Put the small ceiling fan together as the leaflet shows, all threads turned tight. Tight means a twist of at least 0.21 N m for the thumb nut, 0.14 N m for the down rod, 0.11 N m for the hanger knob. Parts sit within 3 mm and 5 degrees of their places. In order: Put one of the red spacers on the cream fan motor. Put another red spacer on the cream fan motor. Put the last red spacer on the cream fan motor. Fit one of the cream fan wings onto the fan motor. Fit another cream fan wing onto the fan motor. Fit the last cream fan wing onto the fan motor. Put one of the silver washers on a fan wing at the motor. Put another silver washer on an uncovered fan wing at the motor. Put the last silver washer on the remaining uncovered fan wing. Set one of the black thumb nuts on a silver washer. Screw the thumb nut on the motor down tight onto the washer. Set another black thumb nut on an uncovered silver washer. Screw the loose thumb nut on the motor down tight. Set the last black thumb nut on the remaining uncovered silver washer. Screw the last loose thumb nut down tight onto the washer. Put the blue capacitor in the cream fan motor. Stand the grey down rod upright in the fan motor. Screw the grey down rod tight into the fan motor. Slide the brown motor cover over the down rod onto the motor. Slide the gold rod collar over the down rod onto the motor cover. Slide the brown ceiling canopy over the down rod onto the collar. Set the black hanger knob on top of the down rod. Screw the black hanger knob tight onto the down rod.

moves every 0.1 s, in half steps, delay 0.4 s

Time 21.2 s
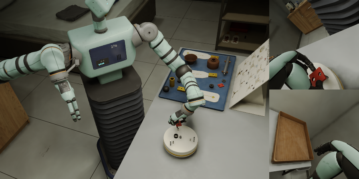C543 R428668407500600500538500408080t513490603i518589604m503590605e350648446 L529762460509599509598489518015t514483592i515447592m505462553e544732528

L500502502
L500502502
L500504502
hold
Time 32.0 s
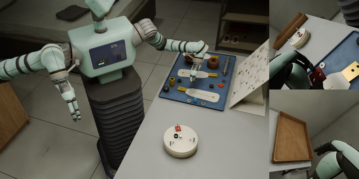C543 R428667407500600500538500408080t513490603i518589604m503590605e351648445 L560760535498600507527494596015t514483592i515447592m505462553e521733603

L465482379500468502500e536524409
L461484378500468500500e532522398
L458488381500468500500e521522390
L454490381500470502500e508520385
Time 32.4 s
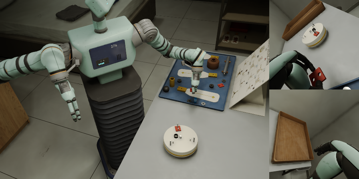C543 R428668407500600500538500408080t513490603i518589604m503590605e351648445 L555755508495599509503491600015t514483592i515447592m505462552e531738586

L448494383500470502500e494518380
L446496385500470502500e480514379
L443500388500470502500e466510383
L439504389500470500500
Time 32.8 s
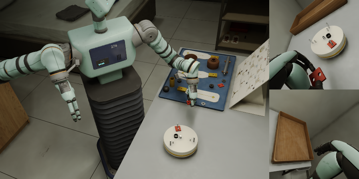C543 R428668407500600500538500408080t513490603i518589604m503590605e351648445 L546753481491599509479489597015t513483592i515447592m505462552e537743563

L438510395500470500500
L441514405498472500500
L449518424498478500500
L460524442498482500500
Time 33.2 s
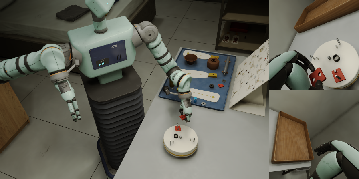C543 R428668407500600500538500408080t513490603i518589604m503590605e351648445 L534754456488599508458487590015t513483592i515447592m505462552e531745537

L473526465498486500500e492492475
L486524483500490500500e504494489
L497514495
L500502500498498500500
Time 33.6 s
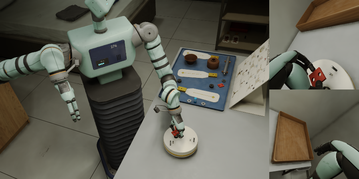C543 R428668406500600500538500408080t513490603i518589604m503590605e351648446 L523759438486599506442487581015t513483592i515447592m505462552e522743522

L499498502
hold
Lt498496497i502509497
hold
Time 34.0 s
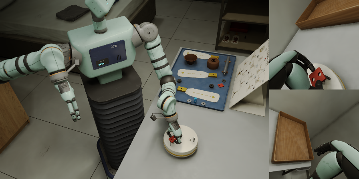C543 R428668407500600500538500408080t513490603i518589604m503590605e350648446 L521762435485599505438487578015t513483592i515447592m505462552e522742521

L499498502
L495496503500498500500
L493496504500496500500
L495496503
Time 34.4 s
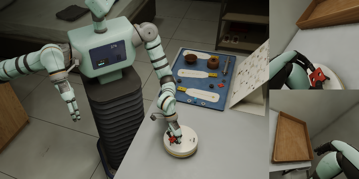C543 R428668407500600500538500408080t513490603i518589604m503590605e350648446 L521762435485599504438487578015t513482592i515447593m505462552e522743521

L497498503
hold
hold
L502500501
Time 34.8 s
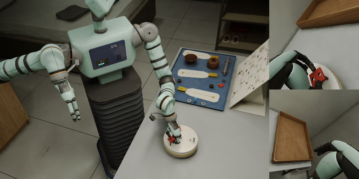C543 R428668407500600500538500408080t513490603i518589604m503590605e351648446 L520762436485599504437487577015t513482592i515447593m505462552e521743521

L502502501
L503502503
L503500503
L502500501
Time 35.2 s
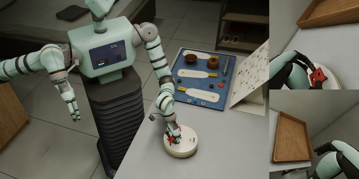C543 R428668407500600500538500408080t513490603i518589604m503590605e351648446 L520763436485599504437487577015t513482592i515447593m505462552e521743521

L500502502
L500504502
L500504502
L500502502
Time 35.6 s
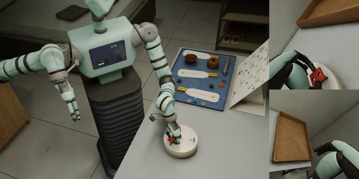C543 R428668407500600500538500408080t513490603i518589604m503590605e351648446 L520763436485599504437487577015t512482591i516447593m505462552e521743521

L499500502
hold
hold
hold
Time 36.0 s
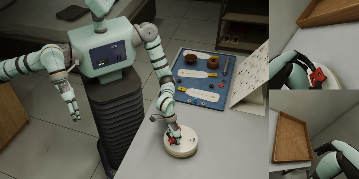C543 R428668407500600500538500408080t513490603i518589604m503590605e351648445 L520765436485599504437487577015t512482591i516447593m505462552e521743522

L500504502500496500500t501497498i501509495
L500510502500492500500
L500512502
L499514502
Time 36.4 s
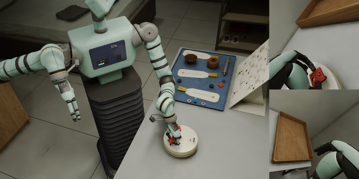C543 R428668407500600500538500408080t513490603i518589604m503590605e351648446 L520765436485599504437487577015t512482591i516447593m505462552e521743522

L499514502
L500514502
L500512502
L499506502
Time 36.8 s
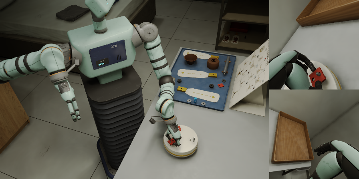C543 R428668407500600500538500408080t513490603i518589604m503590605e351648446 L520768436485599504434487574015t512482592i515447593m505462552e521744523

L499502502
hold
hold
hold
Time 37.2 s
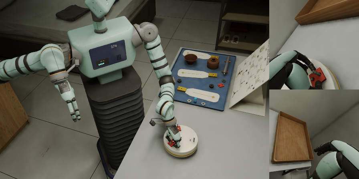C543 R428668407500600500538500408080t513490603i518589604m503590605e351648445 L520771436485599504434487574015t512482592i515447593m505462552e521744523

Lt500498499i500505498
Lt501500500i500501500
L500496502t500501500i500499500
Lt500502500i500498500
Lt499503500i500497500
Lt499504500i500497500
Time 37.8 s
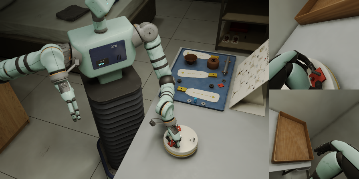C543 R428668407500600500538500408080t513490603i518589604m503590605e351648445 L520771436485599504434487574015t512482592i515447593m505462552e521744524

Lt500507499i499488499m500501504
Lm500502506
Lt501503499i499491499m500501507
Lt501499499i499497499m500500506
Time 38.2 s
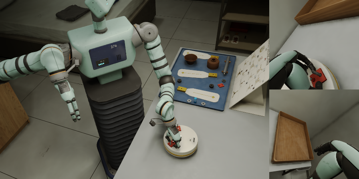C543 R428668407500600500538500408080t513490603i518589604m503590605e350648446 L520771436485599504434487574019t512485592i515445593m505462552e521744523

Lt501497499
Lt500498500
Lt500499500m500500501
hold
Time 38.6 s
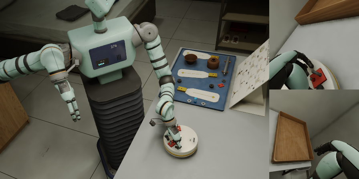C543 R428668407500600500538500408080t513490603i518589604m503590605e351648446 L520771436485599504434487574029t513491591i514434592m506464559e521744524

L500492502m500500501
L500486502
L500478502
L499470502
L500464502e507492488
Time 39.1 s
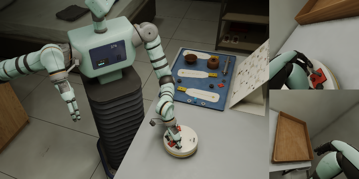C543 R428668407500600500538500408080t513490603i518589604m503590605e351648446 L520771436485599504434487574027t513488591i513434592m505463562e521744523

L500462502e513488487
L509462512500502498500
L521464530500506498500
L539474551500508498500
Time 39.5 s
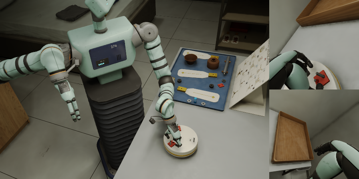C543 R428668407500600500538500408080t513490603i518589604m503590605e351648446 L520765436485599504434487574027t513488591i513434592m505463562e521743522

L553484570500508498500
L565492585499508496500
L572498596499510496500e550502597
L575502600499510496500
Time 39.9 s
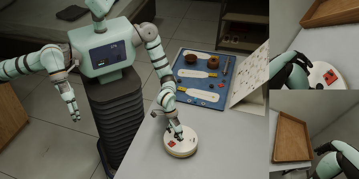C543 R428668406500600500538500408080t513490603i518589604m503590605e350648446 L525758442487599504437489577027t513488591i513434592m505463562e524744525

L575504602499510496500e553482613
L575504602500510498500e548472618
L573504602500508498500
L573506602499508496500
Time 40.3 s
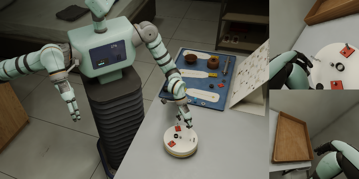C543 R428667407500600500538500408080t513490603i518589604m503590605e350648446 L540758461490599503442491581027t513488591i513434592m505463562e534744546

L573508600499510496500
L573508600499510496500e494466596
L573508600499508496500e486468588
L571510600499508496500e481466578
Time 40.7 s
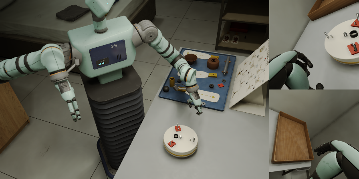C543 R428668407500600500538500408080t513490603i518589604m503590605e351648445 L557759484492600503448494585027t513488591i513434592m505463562e541738573

L571512600499508496500e481466568
L573514600499510496500e480472556
L573516600501510496500e483476543
L573516600501510496500e487480532
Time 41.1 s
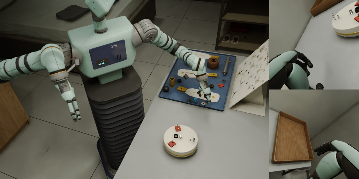C543 R428668407500600500538500408080t513490603i518589604m503590605e351648445 L573762506494600502454496589027t513488591i513434592m505463562e538730593

L570520599499510496500
L568524595499508496500
L564526590499508496500
L557528577501510496500
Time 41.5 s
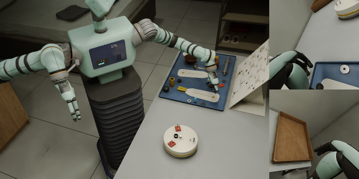C543 R428667407500600500538500408080t513490603i518589604m503590605e351648445 L590766528497600501461498592027t513488591i513434592m505463562e535724603

L545528559501508496500
L530528542501506498500
L516526525501504498500
L507518513
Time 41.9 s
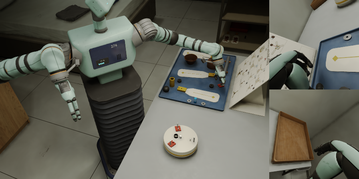C543 R428668407500600500538500408080t513490603i518589604m503590605e351648445 L604772547499600500467500594027t513488591i513434592m505463562e536722604

L501506504
hold
hold
hold
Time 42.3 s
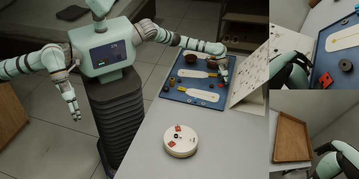C543 R429668407500600500538500408080t513490603i518589604m503590605e351648445 L609778554500600499470500595027t513488591i513434592m505463562e537724601

L498496500500502500500
L498500500
L497512503
L497522503500502500500
L497526503
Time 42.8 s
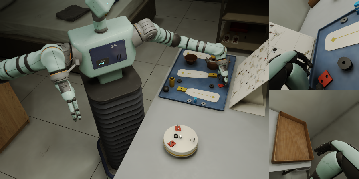C543 R428668407500600500538500408080t513490603i518589604m503590605e351648445 L609778554500600500470500595027t513488591i513434592m505463562e538724601

L497526503t500497500i500503500
L497520503t501495500i500505500
L498512500
L498506500i501505500
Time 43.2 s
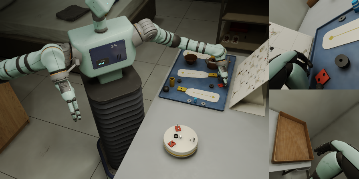C543 R428668407500600500538500408080t513490603i518589604m503590605e351648445 L609782554500600500472500596027t513488591i513434592m505463562e537726599

Lt500498500i500505500
Li501505500
L498496500t500504500i501505500
Lt500504500i501505500
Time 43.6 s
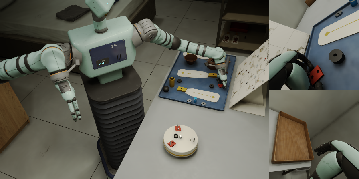C543 R428668407500600500538500408080t513490603i518589604m503590605e351648445 L609787554500600500472500596021t514484591i514438592m505463562e537727597

Li501505500
Li500505500
Li500505500
Li500503500
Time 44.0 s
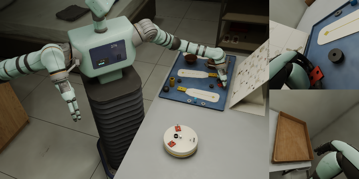C543 R428668407500600500538500408080t513490603i518589604m503590605e351648445 L609787554500600500472500596018t514484591i515444591m505463562e537727597

Lt500497499i500501499
L499492502t500494499i500503498m500500498
L499486502t500492499i501505497m500500497
L498480500t500494499e497500503
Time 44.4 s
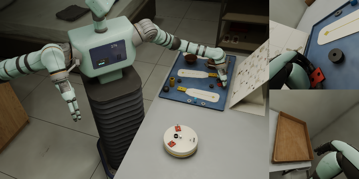C543 R428668407500600500538500408080t513490603i518589604m503590605e351648445 L609787554500600500472500596018t513487591i515449592m506463562e537727597

L498476500t500495498i501508496m500500497
L498472500m500500497
L498470500
L498474500
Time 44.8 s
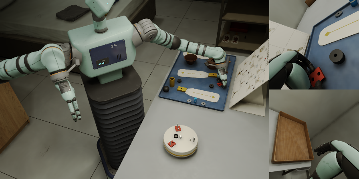C543 R428668407500600500538500408080t513490603i518589604m503590605e351648445 L609785554500600500472500596015t514483592i515447592m506463560e537727598

L498478500m500500497
L498486500
hold
Lm500500498
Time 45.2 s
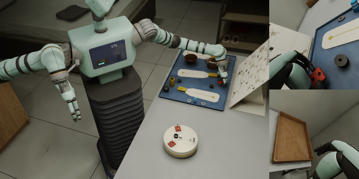C543 R428668407500600500538500408080t513490603i518589604m503590605e351648445 L609780554500600500472500596015t514483592i515447592m506463557e537725600

hold
L498492499
L492476492500504500500
L485460479500508500500
L473454455502512501500
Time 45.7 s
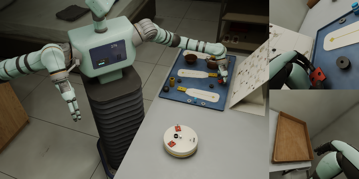C543 R428668407500600500538500408080t513490603i518589604m503590605e351648445 L609778554500600500472500596015t514483592i515447592m506463554e537724600

L461456431503514503500
L450460411503516503500
L441466399503518503500
L438470393501518504500
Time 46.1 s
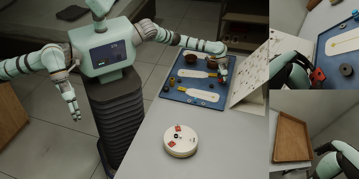C543 R428667407500600500538500408080t513490603i518589604m503590605e351648445 L606772548500600501477499597015t514483592i515447592m506463553e538722602

L438474391501518504500t498496497m500499499e530504462
L437476389503518503500e534508451
L437478389502516501500
L437480389500516502500
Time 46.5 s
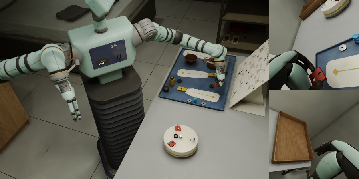C543 R428668407500600500538500408080t513490603i518589604m503590605e351648445 L594765527498600504490496599015t514483592i515447592m506463553e543719599

L437482389501518504500
L437484389503516503500e535510412
L437484388502516501500e527514403
L435484388502516501500e520512395
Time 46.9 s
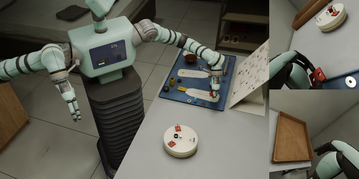C543 R428668407500600500538500408080t513490603i518589604m503590605e351648445 L580761503497600507502493600015t514483592i515447592m506462552e551720587

L435484388502516501500e513510390
L437488387502518501500e504510384
L437490389502518501500e494508380
L438492393502516501500e485506384
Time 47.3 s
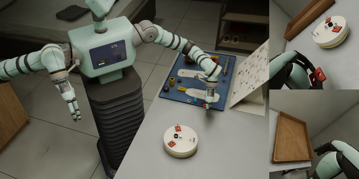C543 R428667407500600500538500408080t513490603i518589604m503590605e351648445 L567758479496599511515490598015t513483592i515447592m506462552e558722567

L442496401502514500500e476502391
L452504417500514500500
L460510435500512500500
L474518459500508500500
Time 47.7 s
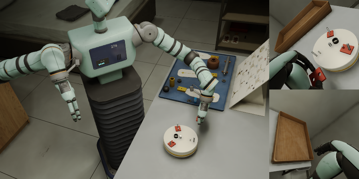C543 R428668407500600500538500408080t513490603i518589604m503590605e351648445 L553757455497599514527487595015t513483592i515447592m506462552e557724541

L487520480
L495512495498502500500
L498502500
hold
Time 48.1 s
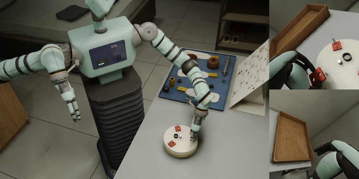C543 R428668407500600500538500408080t513490603i518589604m503590605e350648446 L545760440498599516536486592015t513483592i515447592m506462552e552724526

hold
L500498502
L501500504500498500500
L499502502
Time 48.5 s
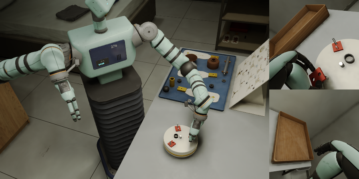C543 R428667407500600500538500408080t513490603i518589604m503590605e350648446 L544762439498599515536486592015t513483592i515447592m506462552e551724525

L499500502500498498500
L500500500
L502500500500500500500
L500500500
L500502502
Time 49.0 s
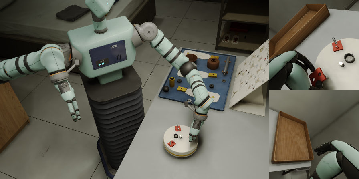C543 R428668407500600500538500408080t513490603i518589604m503590605e350648446 L544763439498599515535486592015t513483592i515447592m506462552e550725525

L499502502
L499502502
L500502502
L500502502
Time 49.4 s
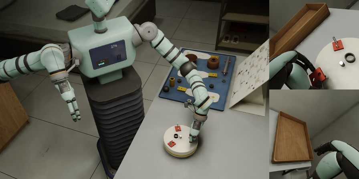C543 R428668407500600500538500408080t513490603i518589604m503590605e350648446 L545763438498599515535486593015t513483592i515447592m506462552e550725525

L499500502
hold
hold
L499504502
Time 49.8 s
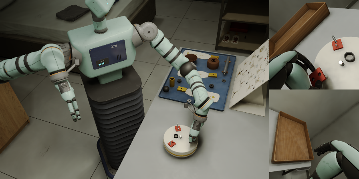C543 R428668407500600500538500408080t513490603i518589604m503590605e350648446 L545765439498599515535486593015t513483592i515447592m506462552e550725525

L499510502500498500500
L500512502
L500514502
L499512502
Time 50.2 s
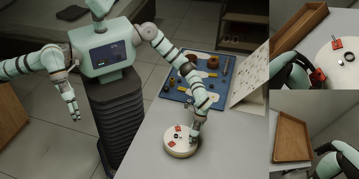C543 R428668407500600500538500408080t513490603i518589604m503590605e350648446 L545765439498599515535486593015t513483592i515447592m506462552e550726525

L498508500t498496497i502509497
hold
L500498502
hold
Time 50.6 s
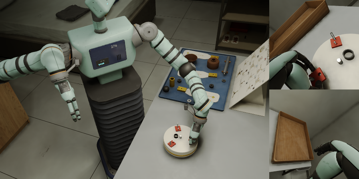C543 R428668407500600500538500408080t513490603i518589604m503590605e350648446 L545769439498599516534486593015t513483592i515447592m506462552e549727525

hold
Lt499497499i501507497
Lt500499499i500502499
Lt500501500i500499500
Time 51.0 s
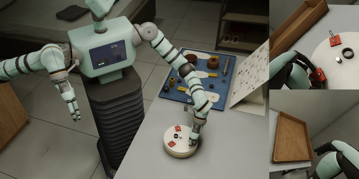C543 R428668407500600500538500408080t513490603i518589604m503590605e350648446 L545770439498599516534486593015t513482591i515447593m506462552e548727525

Lt500502500i500498500
Lt500503500i500497500
Lt500503500i500497500
Lt499507500i498489499m500501504
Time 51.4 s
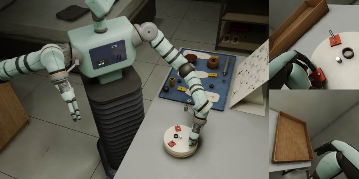C543 R428668407500600500538500408080t513490603i518589604m503590605e350648446 L545770439498599516534486593015t512482592i515447593m506462552e548727525

Lt500507500i498489498m500501505
Lt499504499m500500506
Lt501499499m500501507
Lt501497499m500500506
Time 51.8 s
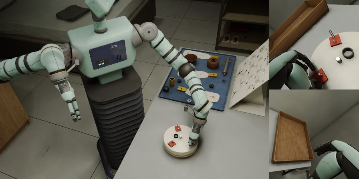C543 R428668407500600500538500408080t513490603i518589604m503590605e350648446 L545770439498599516534486593020t512486592i515443593m506462552e548727525

Lm499501506
Lm500500502
hold
L499494502
